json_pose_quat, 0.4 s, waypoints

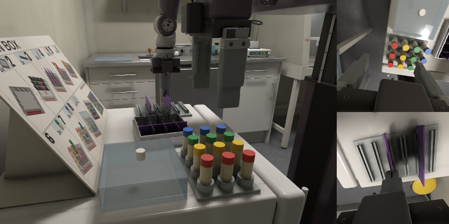R 438 -151 71, 0 0 -100, 100 3 0, 1. L 450 299 196, -1 0 -100, 0 -100 0, 94. Base. Camera 577 602 276, -18 -92 -34, -98 20 0
{"right": {"position": [0.438, -0.151, 0.071], "rotation": [0.001, 0.698, 0.716, 0.001], "gripper": 0.001}, "left": {"position": [0.450, 0.299, 0.196], "rotation": [0.002, 1.000, 0.000, -0.003], "gripper": 0.094}, "base": [0.000, 0.000, 0.000]}

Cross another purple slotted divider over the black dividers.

{"right": {"position": [0.445, -0.110, 0.120], "rotation": [-0.001, 0.805, 0.593, 0.002], "gripper": 0.000}, "left": {"position": [0.449, 0.299, 0.196]}}
